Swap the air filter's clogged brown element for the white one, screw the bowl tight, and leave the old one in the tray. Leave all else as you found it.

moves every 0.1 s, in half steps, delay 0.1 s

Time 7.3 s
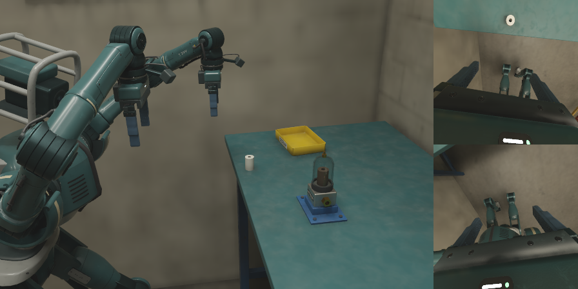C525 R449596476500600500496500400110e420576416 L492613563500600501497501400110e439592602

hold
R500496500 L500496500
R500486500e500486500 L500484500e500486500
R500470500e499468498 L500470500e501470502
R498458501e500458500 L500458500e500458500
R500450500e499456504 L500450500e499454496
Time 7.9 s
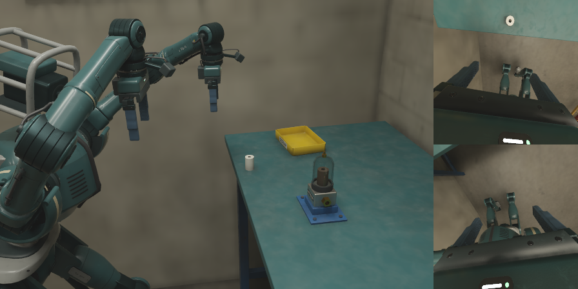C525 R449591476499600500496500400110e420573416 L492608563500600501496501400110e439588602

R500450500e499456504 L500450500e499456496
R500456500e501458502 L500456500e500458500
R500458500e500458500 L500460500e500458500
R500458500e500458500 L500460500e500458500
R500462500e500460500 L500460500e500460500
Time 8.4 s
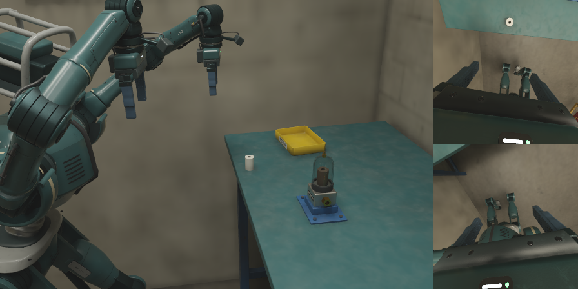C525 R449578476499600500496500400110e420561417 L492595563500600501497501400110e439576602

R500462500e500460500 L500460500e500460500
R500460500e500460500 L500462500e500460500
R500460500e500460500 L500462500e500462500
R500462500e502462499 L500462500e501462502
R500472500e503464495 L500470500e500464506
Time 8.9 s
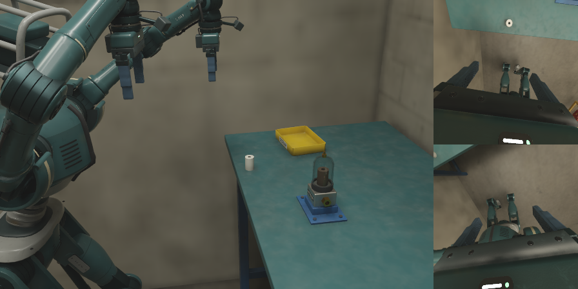C525 R449568476499600500496500400110e420550417 L492584563500600501497501400110e439565602

R500486500e500478494 L500486500e500478506
hold
hold
hold
hold
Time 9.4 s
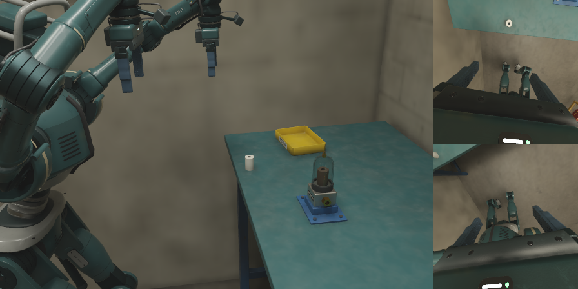C525 R449565476499600500496500400110e420545416 L492582563500600501497501400110e439561602

R500500500
B504499501
B512497503
B524494506
B535490509
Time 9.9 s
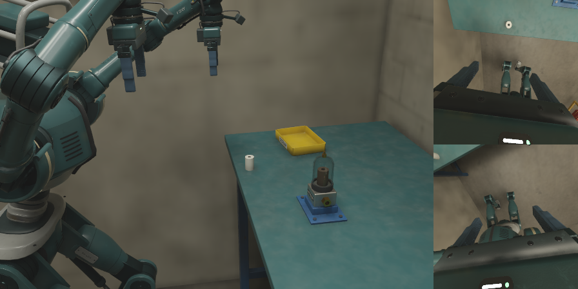C525 R452565476500600500497500400110e423545416 L494581563500600501497501400110e440561602

B545488512
B552486514
B557485515
B561484516
B563484516
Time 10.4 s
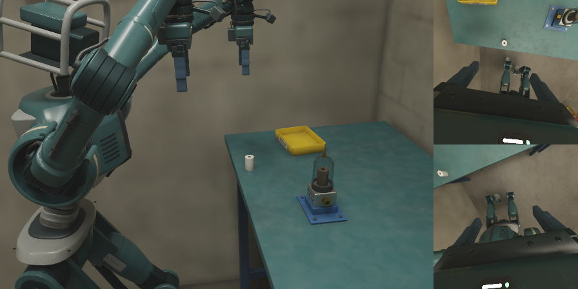C525 R481565472500600500502500400110e452545411 L519581561500600501502501400110e461561598

B562484516
B559485515
B554486514
R496498501 B548487513
B539489511
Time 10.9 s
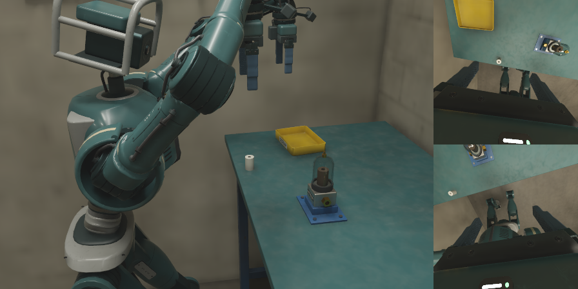C525 R515565470499600500507500400110e490545407 L548582561500600501508501400110e488561594

B528492507
B518495505
B507499502
hold
hold
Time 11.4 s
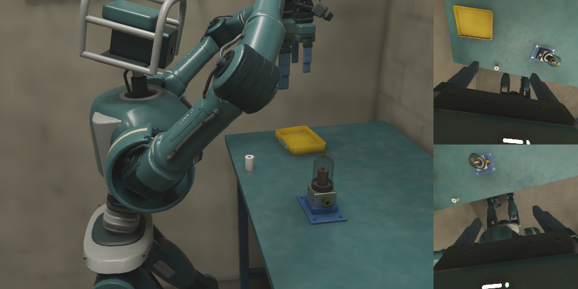C525 R527565469499600500509500400110e506545406 L558582561499600501510501400110e500561593

hold
hold
hold
hold
E502502
E519516
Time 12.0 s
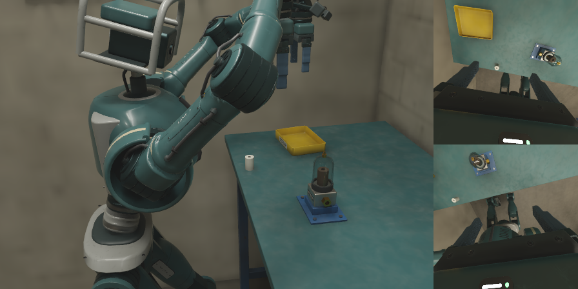C525 R527565469499600500509500400110e506545406 L557582561500600501510501400110e499561593

E548542
E581571
E602589
E604591
E585575
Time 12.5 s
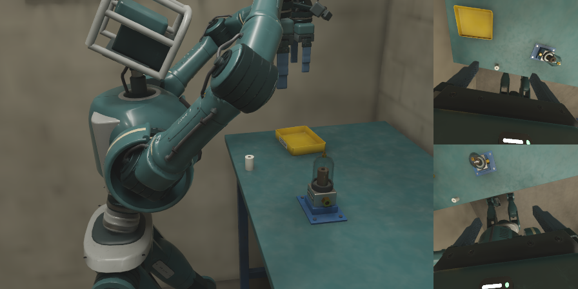C525 R527565469499600500509500400110e506545406 L557582561500600501510501400110e499561593

E553547
hold
hold
hold
hold
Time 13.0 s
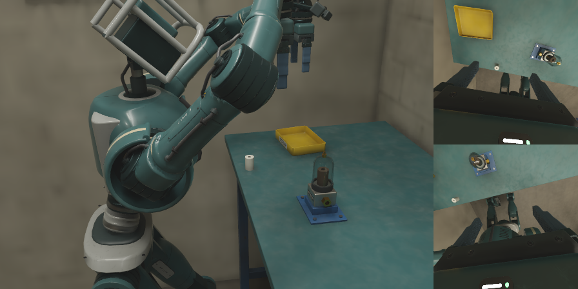C525 R527565469499600500509500400110e506545406 L557582561500600501510501400110e499561593

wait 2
R507510505500520500490e485488500
R514520513500546500500e479480504
R521528518500572500500e485482509
R527536523500590500500e492486514
R533542525500598500500e494488519
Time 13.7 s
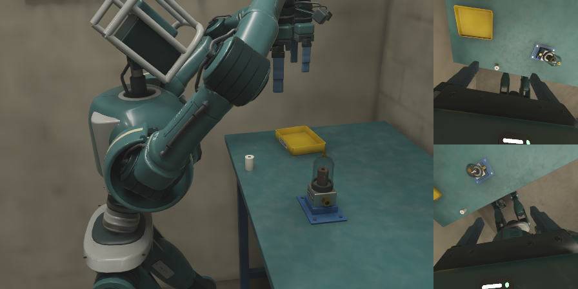C525 R529569472499600500478500402100e503542407 L557581561500600501510501400110e499560593

R535544526501598498500e495488522
R535546526501600498500e498488525
R534546528502602501500e506494527
R536546529502598501500e507496529
R536548527501600498500e504492537
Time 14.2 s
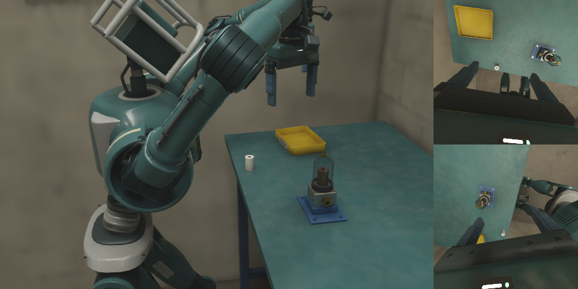C525 R538581479499600500408499460100e503539413 L557582561500600501510501400110e499560593

R535544526501600498500e500490539
R534544528500602500500e503490543
R536546529500600500500e512498542
R536548529501600498500e524512535
R535546526501600498500e526518531
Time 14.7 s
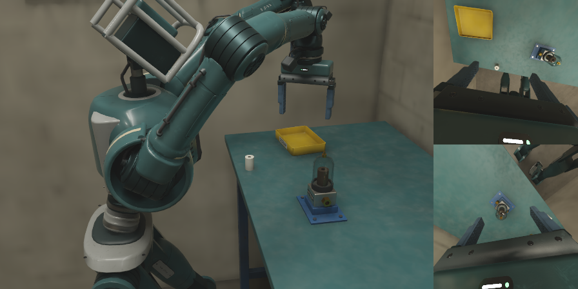C525 R548594486500600500415500552100e505537425 L557581561500600501510501400110e499560593

R535546526500600500500e527520533
R534546528500598500500e529522532
R536548529500600500500e529524532
R533548525501600498500e529526528
R530552522501602498500e530532522
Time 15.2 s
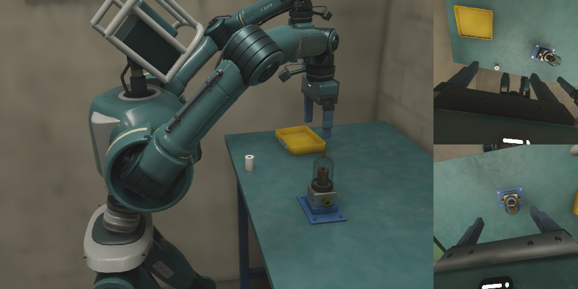C525 R558607494500600500491500600100e513543434 L557581561500600501510501400110e499560593

R522554519500600500500e528532516
R518556514500600500500e524528515
R513554510501598498500e520524509
R507550505501600498500e519524502
R502542501502600501500e509512504
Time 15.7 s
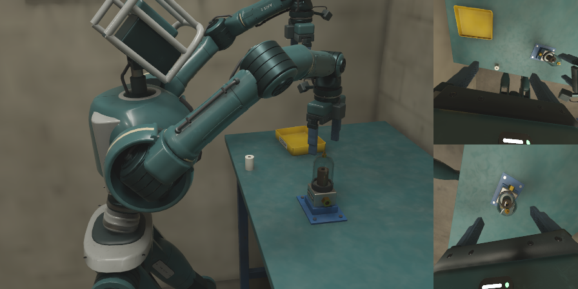C525 R564622498500600500576500564100e520551439 L557582561500600501510501400110e499560593

R502534501502596501500e499498513
R500528500500580500500e495494517
R500522500500556500500
R500512500500532500500
hold
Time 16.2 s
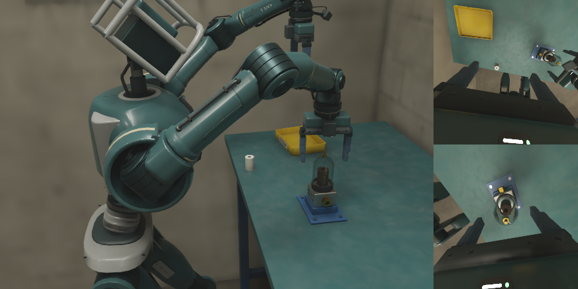C525 R564631499500600500600500492100e520552442 L557582561500600501510501400110e499561593

hold
hold
hold
R500516500500508500470
R498534499500518500500
R498542499500520500500
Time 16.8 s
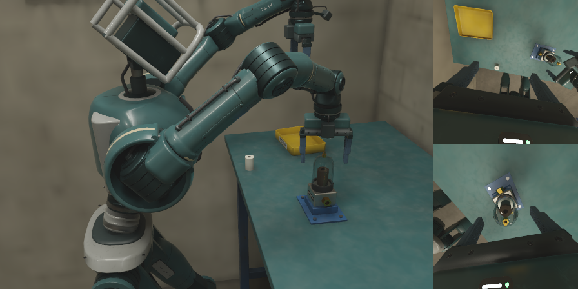C525 R564632499500600500599500485099e520552442 L557582561500600501510501400110e499560593

R500538500500520500500
R500532500500522500500
R500522500500520500500
R500512500500512500500
hold
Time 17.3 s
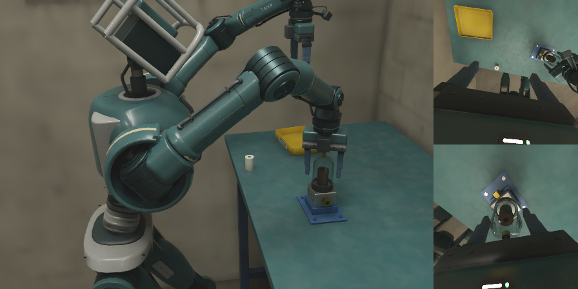C525 R564642498500600500594500465070e522554445 L557582561500600501510501400110e499560593

hold
R500500500
R500500500500500500460
R500500500500500500460
R500500500500500500460
R500500500500500500460
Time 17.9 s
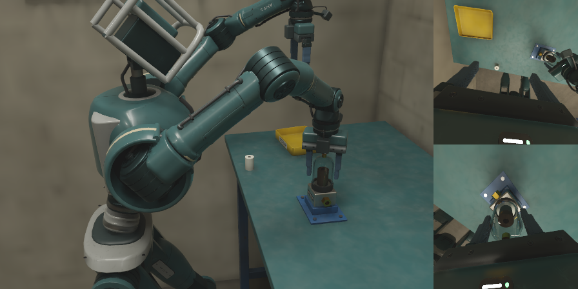C525 R564642499500600500593500464056e522555445 L557582561500600501510501400110e499560593

R500500500500492500490
R500500500500454500490
R500500500500412500490
R499500502500392500500e524534465
R500498500500388500500
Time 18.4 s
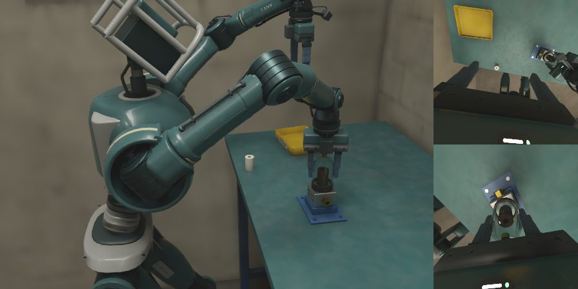C525 R564642498500600500600500495055e524557442 L557582561500600501510501400110e499560593

R500498500500388500500
R498498499500390500500
R498498499500390500500
R498498499500390500500
R498498499500392500500
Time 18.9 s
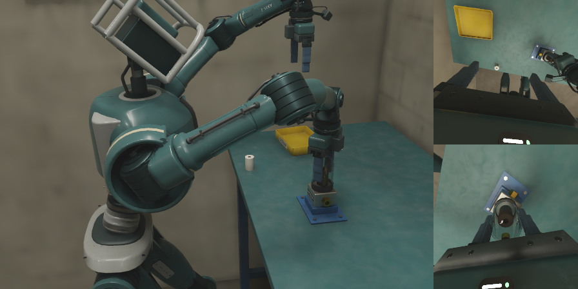C525 R564642499500600500553500585055e529565435 L558582561500600501510501400110e499561593

R498498499500392500500
R498498499500390500500
R498498499500390500500
R498498499500388500500
R499496497498390499500e504510495
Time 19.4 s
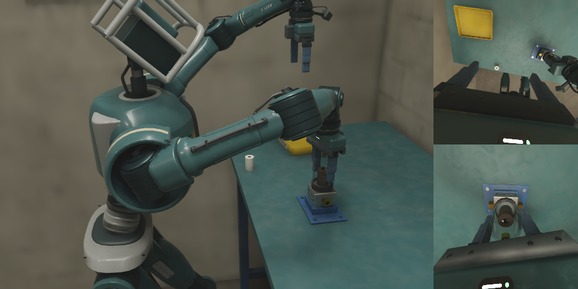C525 R564642499499600500455500589055e532571432 L558582561500600501510501400110e499561593

R499496497500390500500
R499496497500392500500
R499496497498390499500
R499496497501390498500
R499496497501390498500
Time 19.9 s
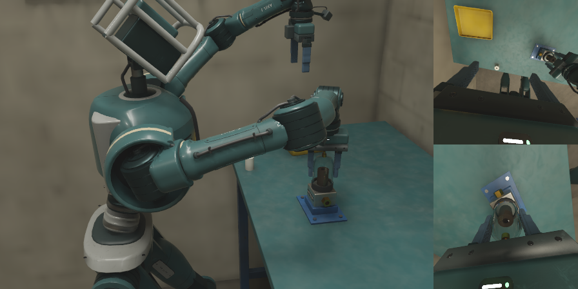C525 R564642499499600500400499506055e533576431 L558582561500600501510501400110e499561593

R501496498501390498500e503510497
R501496498501390498500
R501496498501388498500
R501496498501390498500
R501496498501390498500
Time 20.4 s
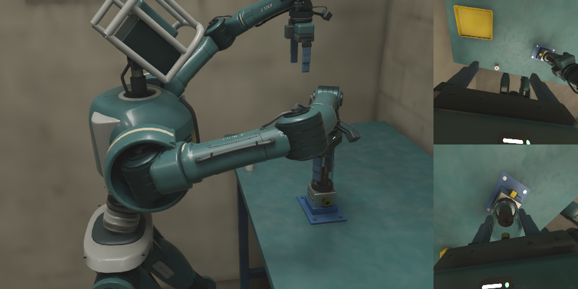C525 R564642499499600500444500417055e534580430 L557582561500600501510501400110e499561593

R501496498501390498500e502506496
R501494498501390498500
R501494498501390498500
R501494498501398498500
R503494499501436498500
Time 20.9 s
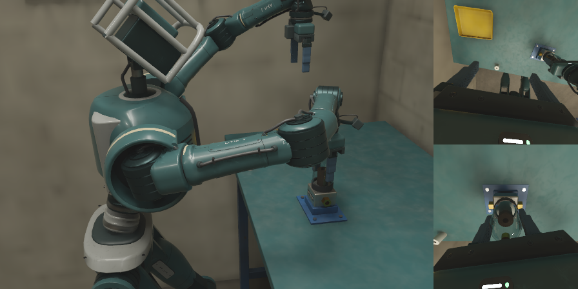C525 R564642499500600500542500409055e535584429 L558582561500600501510501400110e499561593

R503494499501478498500
R501494498501496498500
hold
R501494498501502498514
R500494500501502498511
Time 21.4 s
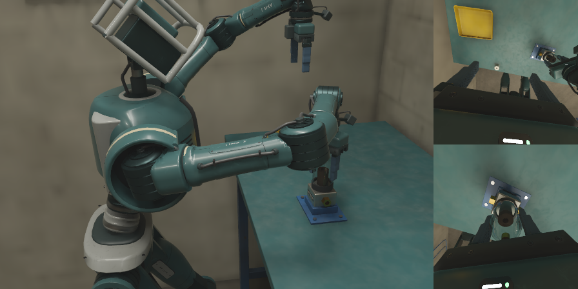C525 R564642499500600500567500425055e535585429 L558582561500600501510501400110e499561593

hold
R500500500500500500500
R502502501500508500500
R500502500500546500500
R500502500500588500500e497484503
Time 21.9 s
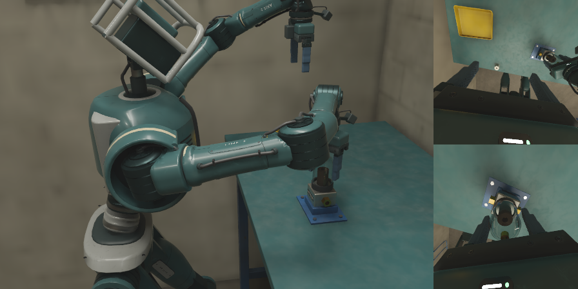C525 R564641498500600500565500424066e535584429 L557582561500600501510501400110e499561593

R500500500500608500500
R499500502502610501500
R500502500502612501500
R500502500500610500500
R500500500500610500500
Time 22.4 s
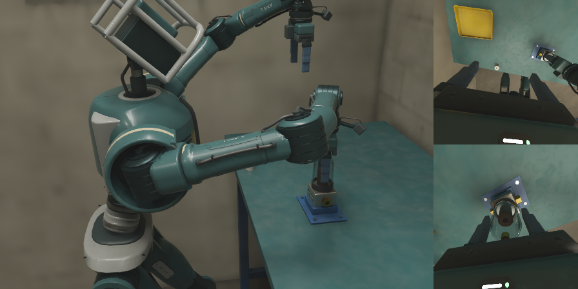C525 R564641499500600500476500403066e534581429 L557582561500600501510501400110e499561593

R500500500500610500500e495482502
R498500499500610500500
R499500502500612500500
R499500502501608498500
R500500500501608498500
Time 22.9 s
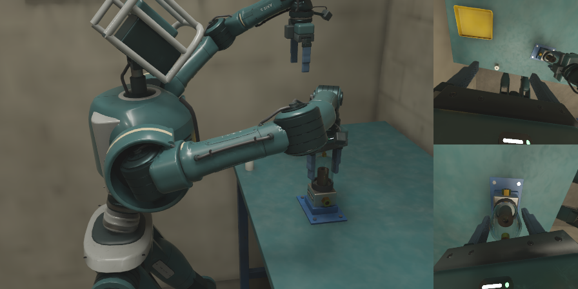C525 R564641499500600499404499472066e534577430 L557582561500600501510501400110e499560593

R498502499502612501500e494480504
R500500500502612501500
R500500500500610500500
R500500500500610500500
R500500500500610500500
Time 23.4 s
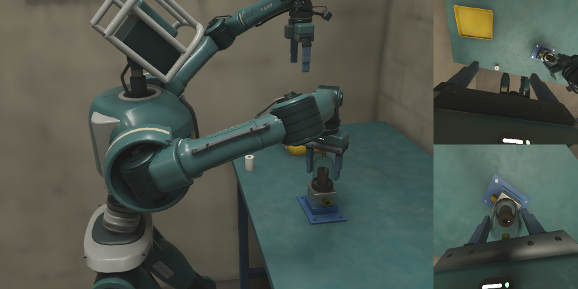C525 R564642499500600500427500569066e532573432 L557582561500600501510501400110e499560593

R500500500500610500500e490476509
R500500500500610500500
R500500500500610500500
R500502500500610500500
R500500500500602500500
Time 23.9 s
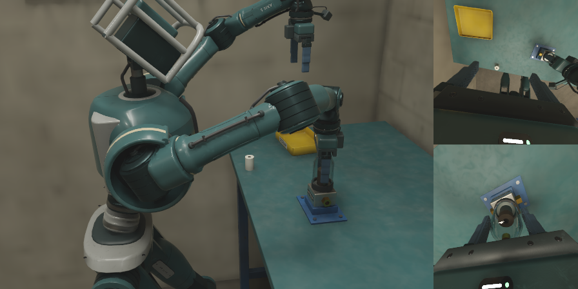C525 R564642499500600500523500597066e530567434 L557582561500600501510501400110e499561593

R500500500500564500500
hold
hold
R500500500500500500500
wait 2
R500500500500500500460
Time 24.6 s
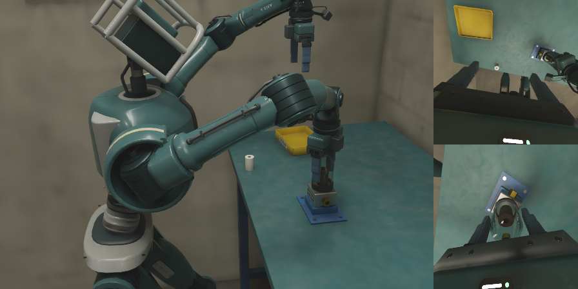C525 R564642498500600500566500575066e529565435 L557582561500600501510501400110e499561593

R500500500500500500460
R500500500500500500460
R498500499500500500460
R498500499500492500490
R498500499500456500490
